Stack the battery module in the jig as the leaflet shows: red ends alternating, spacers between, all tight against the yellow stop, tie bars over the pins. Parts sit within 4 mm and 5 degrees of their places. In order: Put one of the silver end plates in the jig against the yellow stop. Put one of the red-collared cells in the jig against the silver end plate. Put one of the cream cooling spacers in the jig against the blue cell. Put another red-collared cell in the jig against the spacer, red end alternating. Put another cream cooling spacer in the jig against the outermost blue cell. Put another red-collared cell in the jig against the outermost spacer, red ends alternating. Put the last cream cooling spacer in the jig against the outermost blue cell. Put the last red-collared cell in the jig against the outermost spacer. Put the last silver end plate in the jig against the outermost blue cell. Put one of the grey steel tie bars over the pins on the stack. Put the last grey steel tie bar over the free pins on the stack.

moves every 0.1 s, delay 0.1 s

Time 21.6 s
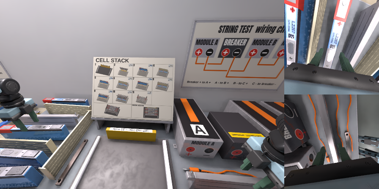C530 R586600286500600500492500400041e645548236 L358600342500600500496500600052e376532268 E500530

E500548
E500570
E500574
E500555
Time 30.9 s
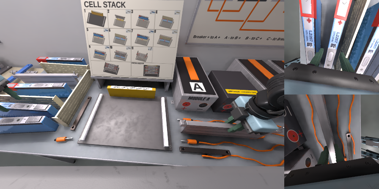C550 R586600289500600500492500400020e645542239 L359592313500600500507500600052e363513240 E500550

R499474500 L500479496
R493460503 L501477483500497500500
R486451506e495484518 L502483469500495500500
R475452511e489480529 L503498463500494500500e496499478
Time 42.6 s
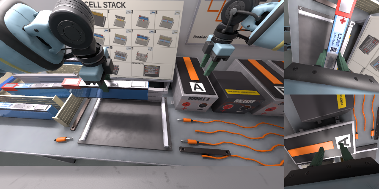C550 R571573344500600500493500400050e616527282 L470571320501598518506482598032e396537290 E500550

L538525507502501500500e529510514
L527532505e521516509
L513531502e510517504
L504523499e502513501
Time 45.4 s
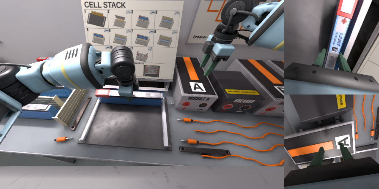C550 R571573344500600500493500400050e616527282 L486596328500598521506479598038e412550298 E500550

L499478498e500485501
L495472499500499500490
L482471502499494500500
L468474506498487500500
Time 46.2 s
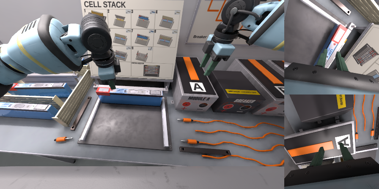C550 R571573344500600500493500400050e616527282 L466579331494599516473483595028e401541294 E500550

L455499507496470499500
L457499507497471498500
L458500506497471497500
L458501506497470497500
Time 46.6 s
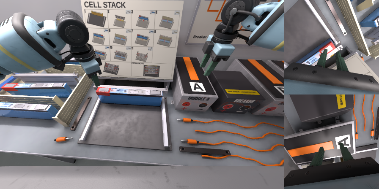C550 R571573344500600500493500400050e616527282 L447579334493599507434490575028e390541287 E500550

L457502507498470497500
L457504508499471497500
L456509508499471497500e482502484
L457514507499472497500e482503482
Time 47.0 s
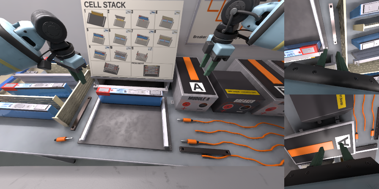C550 R571573344500600500493500400050e616527282 L428580337496600502408496539028e382543281 E500550

L465520506499477497500
L475524504500483498500
L487525502500490499500
L495519501
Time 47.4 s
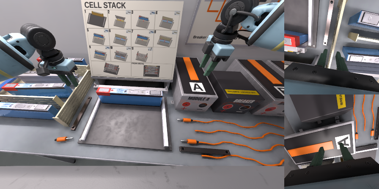C550 R571573345500600500493500400050e616527282 L415590339500600500400500509028e376546275 E500550

L499511500
hold
hold
hold
hold
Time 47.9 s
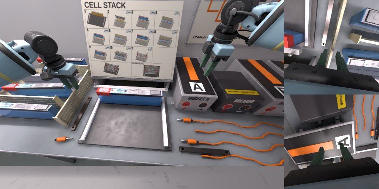C550 R571573345500600500493500400050e616527282 L414594339500600500400500508028e375548274 E500550

L500509501
L500518502
L499521501
L500517500
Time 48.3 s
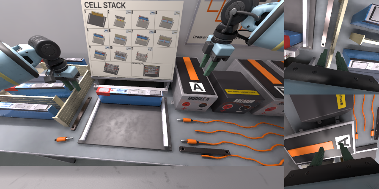C550 R571573345500600500493500400050e616527282 L414599340500600500400500508028e375550274 E500550

L500509500
L500503500
hold
L500500500500500500472
hold
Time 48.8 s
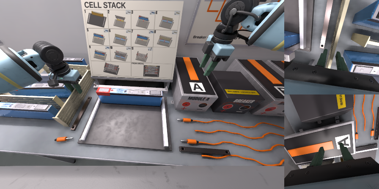C550 R571573345500600500493500400050e616527282 L414602340500600500400500508028e375552273 E500550

hold
hold
hold
hold
L500486500
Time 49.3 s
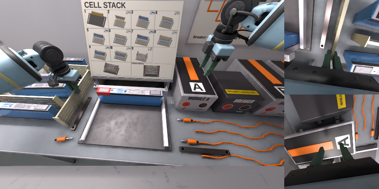C550 R571573345500600500493500400050e616527282 L414602340500600500400500508008e375552273 E500550

L500471500
L501456499e500481502
L502449496e501478503
L505446490e500479501
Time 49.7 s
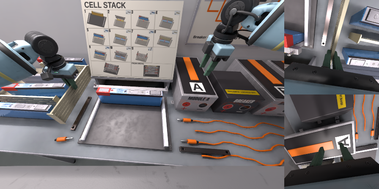C550 R571573344500600500493500400050e616527282 L414594340500600500400500508008e375548274 E500550

L510449483e500479500
L516460472e495478493
L521471462e493482490
L526487455500501500500e491492488
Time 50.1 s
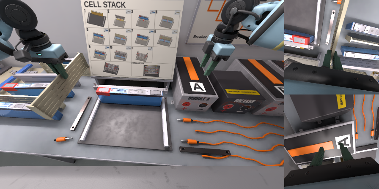C550 R571573344500600500493500400050e616527282 L419570332500600500400500508008e374538273 E500550

L529498454500504500500e493498491
L532505458499515501500e498501498
L534506464499526502500e506499507
L537507473500531503500e511494513
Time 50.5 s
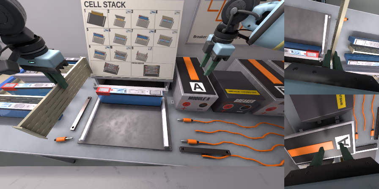C550 R571573344500600500493500400050e616527282 L429567315499600501401499513008e372536269 E500550

L538507482501532503500e517489518
L538506490502533503500e521493522
L538505497502533502500e524497524
L538505504502532502500e527499525
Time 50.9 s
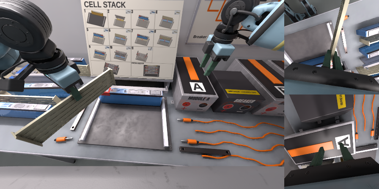C550 R571573344500600500493500400050e616527282 L446570305494600504421493561008e379533277 E500550

L537505508502531502500e528501524
L538504512503531501500e529501522
L538505515504532501500e529502520
L539507518504532501500e531503519
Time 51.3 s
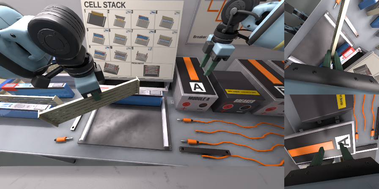C550 R571573344500600500493500400050e616527282 L461572307494599509452489587008e391533287 E500550

L540512520503531500500e530505517
L538522519503524500500e528511515
L533532516502516500500
L521533510501508499500
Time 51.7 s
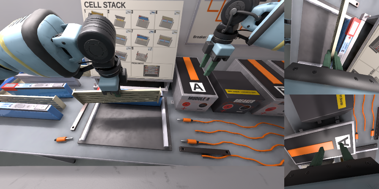C550 R571573344500600500493500400050e616527282 L479579316499599516500484599008e404536295 E500550

L509529504501503499500
L501517501
hold
hold
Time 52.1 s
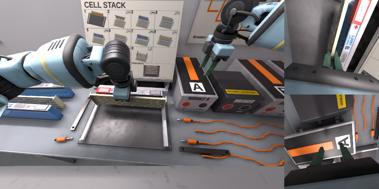C550 R571573344500600500493500400050e616527282 L485590319501598517508483598008e409542297 E500550

hold
L499504503500499500500
L498509506
L499513506500499500500
L500515505
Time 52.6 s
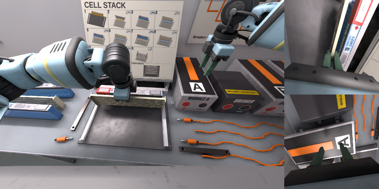C550 R571573345500600500493500400050e616527282 L485592320501598517507482598008e408544297 E500550

L501513503
L500509503
L500505505
L500503507
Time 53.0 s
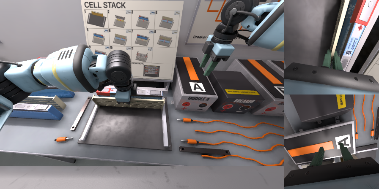C550 R571573344500600500493500400050e616527282 L485598322501598518506482598008e409547297 E500550

L501502507
L501503505
L501503503
hold
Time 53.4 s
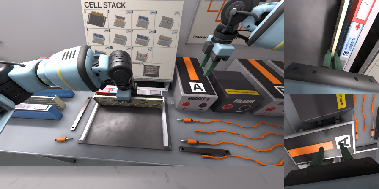C550 R571573345500600500493500400050e616527282 L485599325501598517507483598008e410547297 E500550

hold
hold
L500501499501500500514
L500500497501500500506
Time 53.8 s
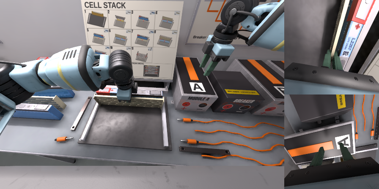C550 R571573345500600500493500400050e616527283 L485599325501599517506483598008e410547297 E500550

L500493499
L500486501
L499477500e499485500
L495470500500500500538e496481499
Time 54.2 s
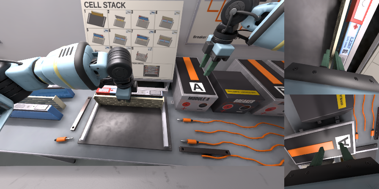C550 R571573344500600500493500400050e616527282 L485595324501598518506482598014e409546297 E500550

L481470499500499500500
L464476497500496500500
L454484497499486500500
L451493496498475500500
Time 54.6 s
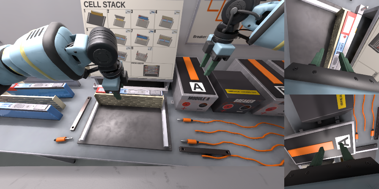C550 R571573344500600500493500400050e616527282 L474583323500598518501482598052e402539294 E500550

L453498496498470500500
L456500496498469500500e472498481
L459501496498469500500e474499481
L460501496498469500500e476501481
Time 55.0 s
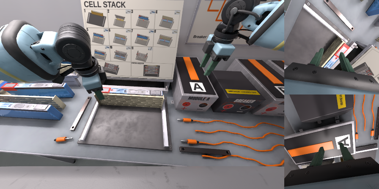C550 R571573344500600500493500400050e616527282 L455582321494599514459485590052e388538286 E500550

L462501496498469499500e478502481
L464501496499469499500e479499480
L465501497499470499500
L465501497499470499500
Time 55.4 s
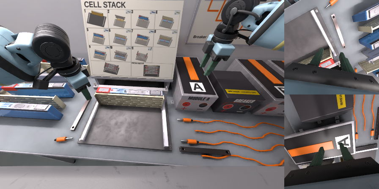C550 R571573344500600500493500400050e616527282 L438583320490599508423488562052e379539278 E500550

L465502496499469499500
L467501497499469499500
L467501497499469499500
L467501497500470499500
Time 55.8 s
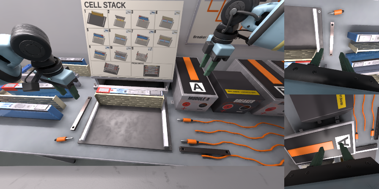C550 R571573344500600500493500400050e616527282 L424583318491600502403490521052e371540269 E500550

L467501496500470498500
L467501497500469498500
L466501497500469499500
L467501497501470499500
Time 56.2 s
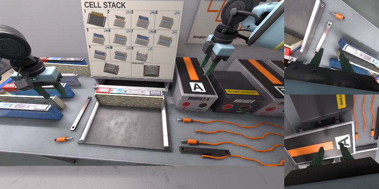C550 R571573344500600500493500400050e616527282 L411584317493600498402493481052e365541260 E500550

L466501497501470499500e490497479
L465501498501469499500
L465501498501469499500
L464502497501469499500
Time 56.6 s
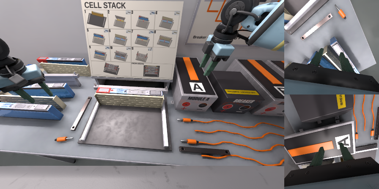C550 R571573345500600500493500400050e616527282 L394584316497600497425495435052e361541251 E500550

L462502497502470499500
L460502498502470500500
L459504498502470500500
L458506497502471500500
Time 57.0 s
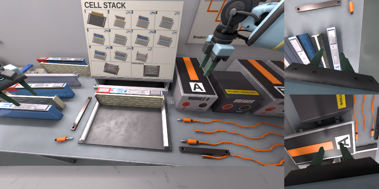C550 R571573345500600500493500400050e616527282 L378585315499600498461498408052e358542243 E500550

L459508497501476500500
L464511497501483500500
L476514499501491500500
L487515499
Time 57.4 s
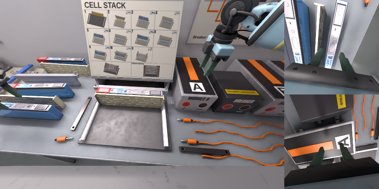C550 R571573345500600500493500400050e616527282 L361590313500600500492500400052e356543237 E500550

L496510500
L499504500
hold
hold
